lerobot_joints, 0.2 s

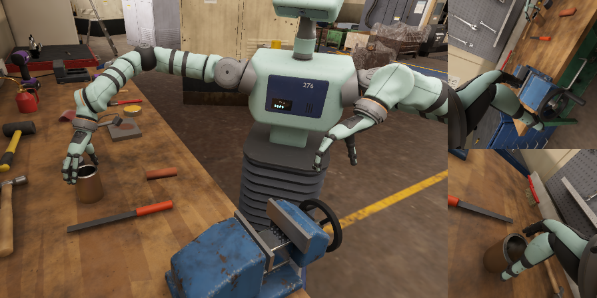R joints 27 98 -36 90 111 -42 10, 486 -534 976, 3 1 -100, 100 5 3, 81, tips 13 -11 103, 17 90 104, 3 90 105. L joints 76 68 -45 129 103 -84 45, 424 114 1109, 17 7 -98, -56 83 -3, 81, tips 13 10 103, 18 -89 104, 3 -90 105. Torso joints 265. Camera 980 6 1430, -83 -23 -50, -28 96 4
{"right_j1.pos": 27.4, "right_j2.pos": 98.4, "right_j3.pos": -35.7, "right_j4.pos": 89.7, "right_j5.pos": 111.3, "right_j6.pos": -42.2, "right_j7.pos": 9.5, "right_grip.pos": 100, "right_thumb_x.pos": 12.7, "right_thumb_y.pos": -10.6, "right_thumb_z.pos": 103.2, "right_index_x.pos": 17.4, "right_index_y.pos": 89.5, "right_index_z.pos": 104.1, "right_middle_x.pos": 3.3, "right_middle_y.pos": 89.5, "right_middle_z.pos": 105.0, "left_j1.pos": 75.9, "left_j2.pos": 68.2, "left_j3.pos": -45.2, "left_j4.pos": 129.4, "left_j5.pos": 103.3, "left_j6.pos": -83.9, "left_j7.pos": 45.1, "left_grip.pos": 100, "left_thumb_x.pos": 12.7, "left_thumb_y.pos": 10.3, "left_thumb_z.pos": 103.3, "left_index_x.pos": 17.8, "left_index_y.pos": -89.0, "left_index_z.pos": 104.3, "left_middle_x.pos": 3.4, "left_middle_y.pos": -89.5, "left_middle_z.pos": 105.3, "t1.pos": 264.9}

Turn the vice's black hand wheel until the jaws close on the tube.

{"right_j1.pos": 26.8, "right_j2.pos": 97.8, "right_j3.pos": -36.0, "right_j4.pos": 89.7, "right_j5.pos": 110.2, "right_j6.pos": -41.2, "right_j7.pos": 9.5, "right_grip.pos": 100, "right_thumb_x.pos": 12.8, "right_thumb_y.pos": -10.9, "right_thumb_z.pos": 103.1, "right_index_x.pos": 17.3, "right_index_y.pos": 88.7, "right_index_z.pos": 103.7, "right_middle_x.pos": 3.3, "right_middle_y.pos": 89.8, "right_middle_z.pos": 104.8, "left_j1.pos": 75.9, "left_j2.pos": 68.2, "left_j3.pos": -45.2, "left_j4.pos": 129.5, "left_j5.pos": 103.3, "left_j6.pos": -83.9, "left_j7.pos": 45.1, "left_grip.pos": 100, "left_thumb_x.pos": 12.7, "left_thumb_y.pos": 10.3, "left_thumb_z.pos": 103.3, "left_index_x.pos": 17.8, "left_index_y.pos": -89.0, "left_index_z.pos": 104.3, "left_middle_x.pos": 3.4, "left_middle_y.pos": -89.5, "left_middle_z.pos": 105.3, "t1.pos": 264.9}
